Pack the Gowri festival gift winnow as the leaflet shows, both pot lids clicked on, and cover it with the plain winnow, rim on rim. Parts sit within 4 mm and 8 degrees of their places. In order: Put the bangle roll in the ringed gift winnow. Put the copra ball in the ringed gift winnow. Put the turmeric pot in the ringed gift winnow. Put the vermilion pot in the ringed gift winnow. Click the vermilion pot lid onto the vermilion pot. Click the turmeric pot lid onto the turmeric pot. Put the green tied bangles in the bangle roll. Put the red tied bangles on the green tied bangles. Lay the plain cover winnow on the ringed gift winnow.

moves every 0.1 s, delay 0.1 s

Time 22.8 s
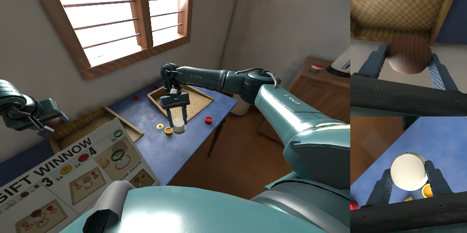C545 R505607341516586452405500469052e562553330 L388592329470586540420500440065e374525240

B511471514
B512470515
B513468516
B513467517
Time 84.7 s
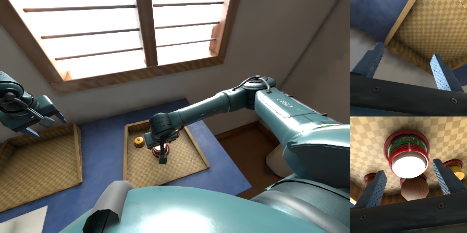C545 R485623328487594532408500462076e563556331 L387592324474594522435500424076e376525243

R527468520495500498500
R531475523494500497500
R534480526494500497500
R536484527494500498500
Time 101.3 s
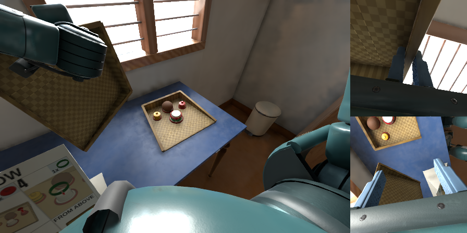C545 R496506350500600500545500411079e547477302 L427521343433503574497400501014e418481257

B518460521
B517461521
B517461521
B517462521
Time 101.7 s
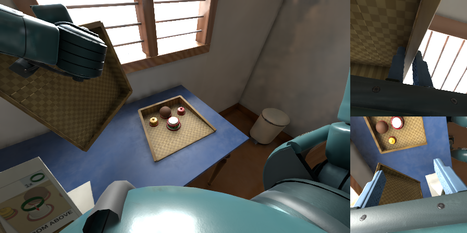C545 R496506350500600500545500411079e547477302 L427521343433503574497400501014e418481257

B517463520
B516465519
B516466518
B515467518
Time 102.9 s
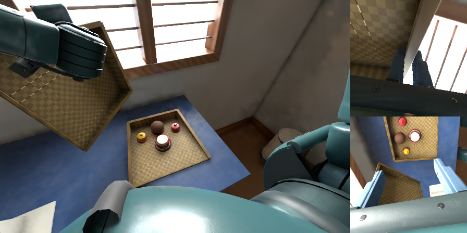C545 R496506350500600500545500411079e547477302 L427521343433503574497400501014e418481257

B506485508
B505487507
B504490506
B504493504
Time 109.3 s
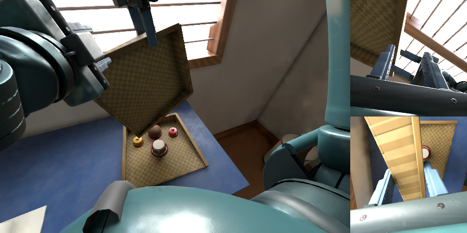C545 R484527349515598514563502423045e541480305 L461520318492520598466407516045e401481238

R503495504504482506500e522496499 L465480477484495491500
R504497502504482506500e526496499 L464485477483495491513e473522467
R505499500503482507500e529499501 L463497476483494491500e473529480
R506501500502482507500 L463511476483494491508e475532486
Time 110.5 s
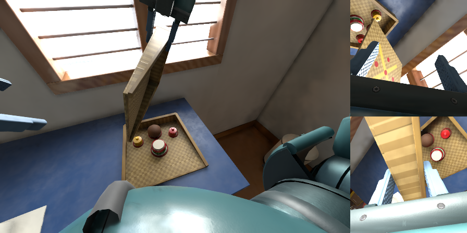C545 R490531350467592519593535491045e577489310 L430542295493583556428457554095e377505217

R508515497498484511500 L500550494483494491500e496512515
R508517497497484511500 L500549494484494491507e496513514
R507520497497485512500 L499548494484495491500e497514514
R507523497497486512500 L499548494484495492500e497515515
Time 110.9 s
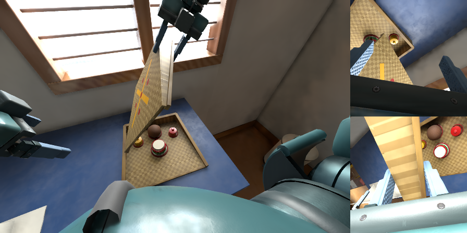C545 R493538348450586505586550512045e588500313 L430564293501594534419481555110e375510223

R506525497496486512500 L499550495487496494500e497516515
R505527498495486513500 L499548496492497495500e497516511
R504530499494487514500 L499530497496498497500e498511506
R504532499494488513500
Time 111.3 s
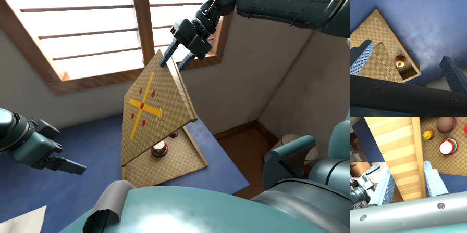C545 R496550347435576488571565526045e596514315 L429585290509598516415500552110e373517228

R503533499494490513500 L500500500
R502533499493492513500
R500531499493495512500
R500527500494498511500
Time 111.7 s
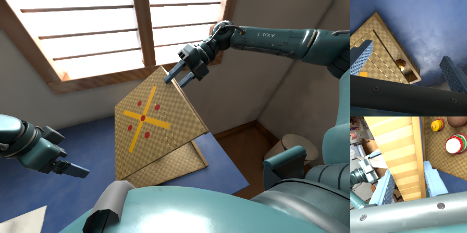C545 R497564346426560471553580529045e598527318 L429588290510598515414501551110e373518229

R500515500
R500505500
R499499499499500501500
hold
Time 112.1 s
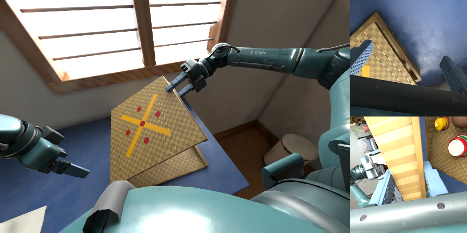C545 R497572346421552467546585526045e598533318 L429588290510598515414501551110e373518229

hold
R503511501499499503500
R505523502499497504500
R506530503499497504500
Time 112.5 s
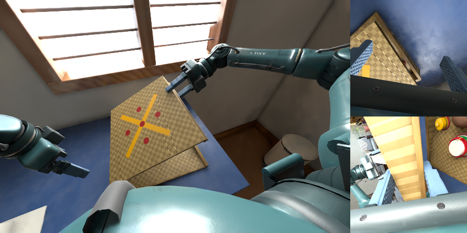C545 R497573346421551466544586526045e598534318 L429588290510598515414501551110e373518229

R505527503499497503500e496509502
R504520501
R502514501
R504514502499500504500
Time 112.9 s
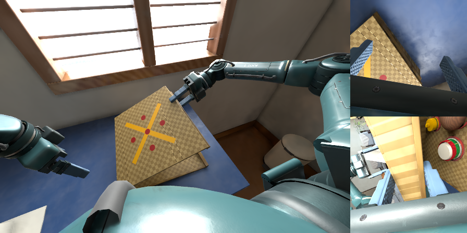C545 R500585347421548462540587527045e597538319 L429588290510598515414501551110e373518229

R507517504498499508500
R509520505497499510500
R509523506497499511500
R510525506498499511500
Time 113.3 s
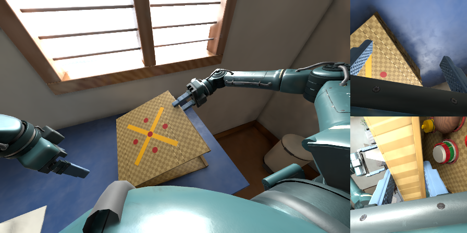C545 R502592348418541460532591526045e596544320 L429588290510598515414501551110e373518229

R510527506498499511500
R508526506497500511500
R507525505497500511500
R505522504498499510500
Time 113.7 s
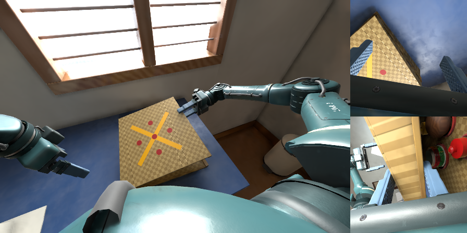C545 R506604351413526458517596523045e592554320 L429588290510598515414501551110e373518229

R504518503498499508500
R502510502
hold
R500500500
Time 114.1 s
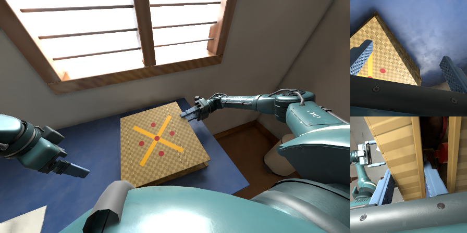C545 R508611352412515456506598521045e587562321 L429588290510598515414501551110e373518229

hold
hold
R501500497500502500500
R502501494500503500533
hold
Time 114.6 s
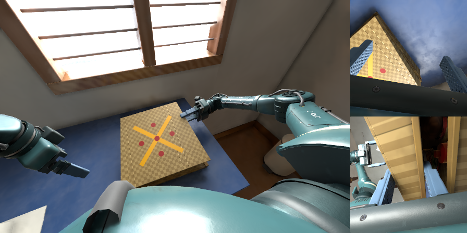C545 R508611352411515457506598521045e588562321 L429588290510598515414501551110e373518229

R500500498
hold
hold
hold
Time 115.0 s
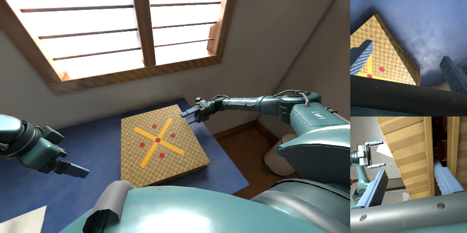C545 R508612351410515458507598521076e590562320 L429588290510598515414501551110e373518229

R500500500500500499500
R498501500502501494500
R496502499505502489500
R496502498506503486500e511479500
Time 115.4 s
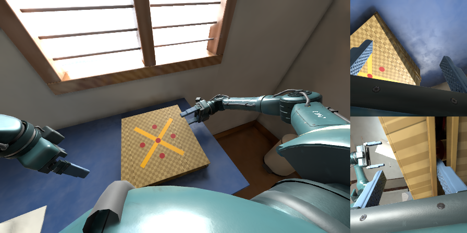C545 R508612350411519459510597522078e590561320 L429588290510598515414501551110e373518229

R496503498506503485500
R496503499506503485500
R496503499506503485500
R497504499505503485500
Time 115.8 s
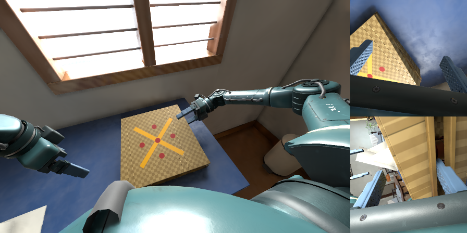C545 R506613350415540466531590530078e594553320 L429588290510598515414501551110e373518229

R498503499505502486500
R501502501504501491500
R504500502
R506500503
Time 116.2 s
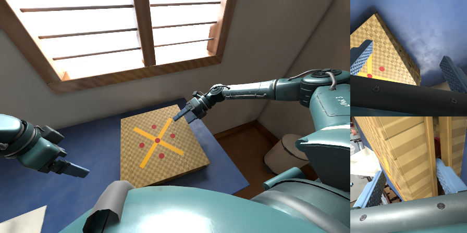C545 R506614350423558472548581535078e595546320 L429588290510598515414501551110e373518229

R506499504
R506499503
R506500503
R504502503
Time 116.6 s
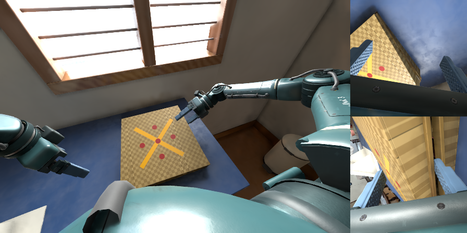C545 R508614351424558472548580535078e596546319 L429588290510598515414501551110e373518229

R502504503
R501506502
R502506502
R504504503
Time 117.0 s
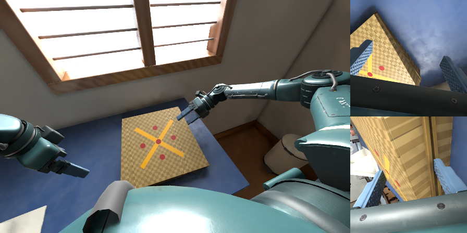C545 R510616352424558472548580535078e596548320 L429588290510598515414501551110e373518229

R508499504
R518487506
R526474508500501500508
R524465505
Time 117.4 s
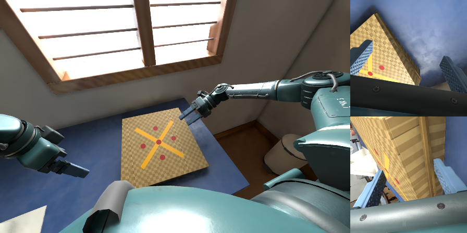C545 R514615354424558472548580535078e597547319 L429588290510598515414501551110e373518229

R518460502500500500512
R515457501500499500500e514481490
R514459500
R509475499
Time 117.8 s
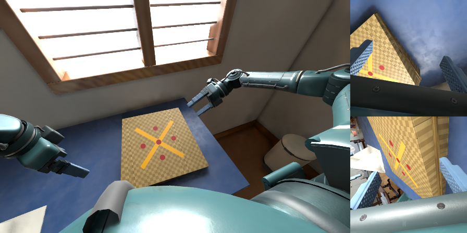C545 R522598356423558473548580534095e604540313 L429588290510598515414501551110e373518229

R503492499
hold
hold
hold
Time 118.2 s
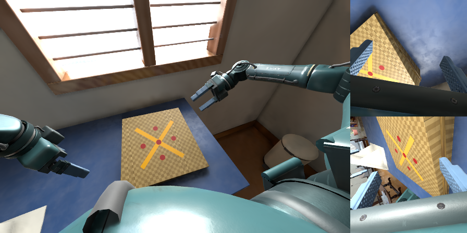C545 R524592356423558472548581534095e606538311 L429588290510598515414501551110e373518229

hold
hold
hold
hold
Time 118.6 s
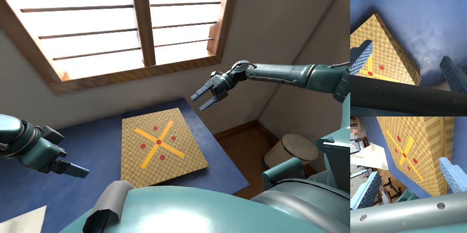C545 R524592356423558472548581534095e606538312 L429588290510598515414501551110e373518229

hold
hold
hold
hold
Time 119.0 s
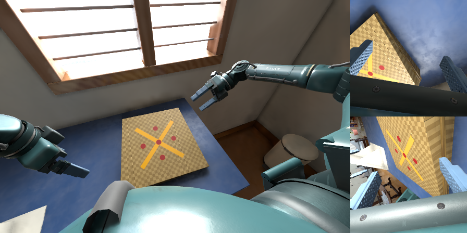C545 R524592356423558472548581534095e606538312 L429588290510598515414501551110e373518229

done
